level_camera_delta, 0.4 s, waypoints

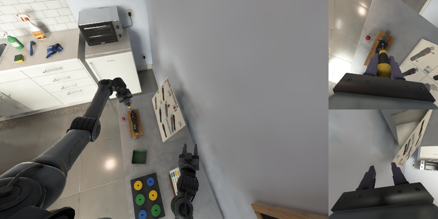R 144 713 170, 24 46 85, -95 29 12, 46. L -269 806 513, 1 100 1, 85 -1 53, 30. Base. Camera 1011, 0 87 50, 100 0 0

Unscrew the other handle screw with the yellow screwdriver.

R500500500 L499509499500499499470 B500500500
